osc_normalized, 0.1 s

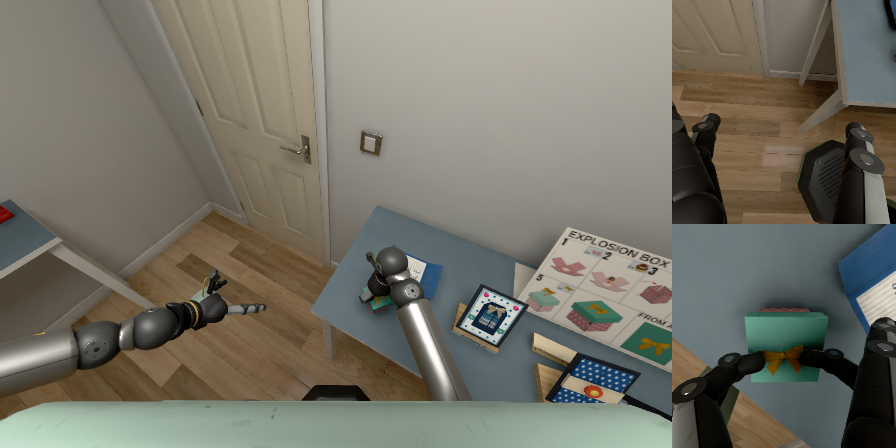R 443 -134 65, 8 0 -100, 46 -89 4, 31, tips 0 -27 128, 23 91 139, 0 22 130, -23 89 139. L 406 277 145, 60 -35 -72, -50 -87 1, 126, tips 0 76 145, 23 -103 129, 0 -74 147, -23 -102 130. Base. Head 0 50. Camera 130 3 797, 64 0 -77, 0 -100 0

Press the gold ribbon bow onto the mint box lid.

[0.000, 0.000, 0.000, 0.000, 0.000, 0.000, 0.47, 0.000, -0.006, 0.000, 0.000, 0.000, 0.000, 0.000, 0.016, 0.001, 0.000, 0.000, 0.000, 0.000, 0.000, 0.000, 0.000, 0.000, 0.000, -1.00, 0.000, 0.000, 0.000, 0.000, 0.000, 0.000, 0.000, 0.000, 0.000, 0.000, 0.000, 0.000, 0.000, 0.000, 0.000, 0.000, 0.000]
